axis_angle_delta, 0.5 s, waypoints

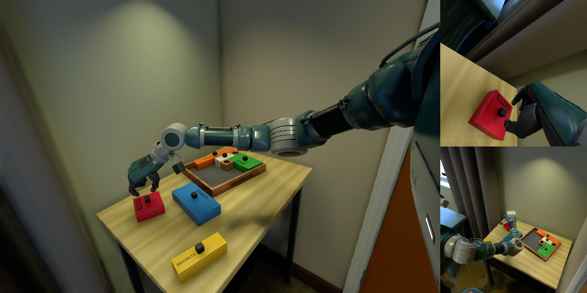R 692 -66 839, 33 -12 -94, 46 89 5, 20, tips 15 23 124, 15 72 125, 7 44 74, -10 40 66, -21 39 60. Base. Camera 164 218 1211, 55 -74 -39, -81 -58 -6

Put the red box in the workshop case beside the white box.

position: 0.0 0.1 -1.1; rotation: 0.94 -0.21 -0.26 0.1; gripper: 1.3; thumb: 0.0 0.6 0.0; index: -0.1 -0.5 0.0; middle: 0.0 0.0 0.0; ring: 0.0 0.0 0.0; little: 0.0 0.0 0.0
base: 0.0 0.0 0.0
